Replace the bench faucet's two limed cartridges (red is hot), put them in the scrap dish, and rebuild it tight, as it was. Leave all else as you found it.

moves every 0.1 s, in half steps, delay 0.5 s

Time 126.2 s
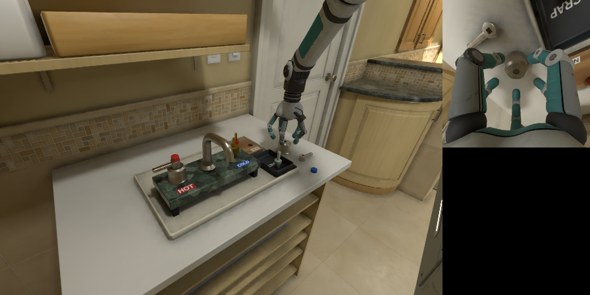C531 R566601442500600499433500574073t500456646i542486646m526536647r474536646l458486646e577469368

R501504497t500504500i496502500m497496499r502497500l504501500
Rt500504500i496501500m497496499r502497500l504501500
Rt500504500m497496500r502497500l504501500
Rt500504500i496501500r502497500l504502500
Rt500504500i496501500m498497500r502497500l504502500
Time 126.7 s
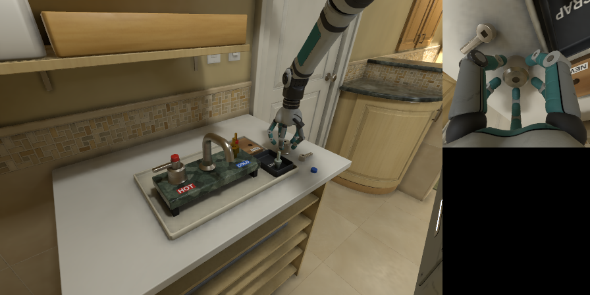C531 R566607442500600499433500574062t500461646i537488646m523531647r477532646l463488646e576473369

Rt500504500m497496500r502497500l504502500
Rt500504500i496501500m500499500r502497500l499500500
Rt500499500i496501500r502497500
Rt500501500i501500500m499498499r500501500l501500499
Rt500505498i495502498m495493497r504496498l508503497
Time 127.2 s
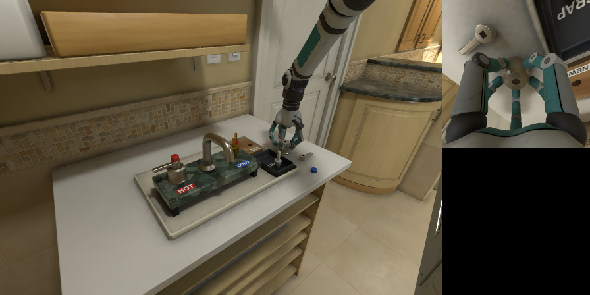C531 R566608442500600499433500574050t500467646i532489646m519526647r479528646l468490646e576474370

Rt500510496i490504495m491489494r507491495l514504495
Rt500512495i485505494m489486493r509487494l517505494
R501494497i486505494l515505494
R498478497502498499500m490486493
R493456493502494499500i487505494
R475432481500486500500
R458414470500476500500
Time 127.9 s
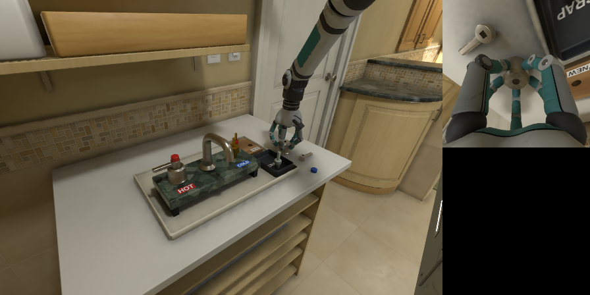C531 R566608442500600499433500574044t500471646i528491646m518524646r482525646l471490646e576474370

R444410460500468500500
R437414453500462500500
R432420449500456500500
R429424449498454501500
R428430447498452501500
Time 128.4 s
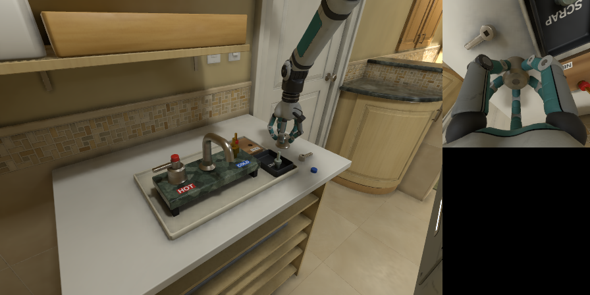C531 R562598439500600500427500569044t500471646i528491646m517524646r482525646l471490646e575467367

R424434445500452500500
R422438441500452500500
R421446440497454499500
R417462438498458501500
R414482437500464500500
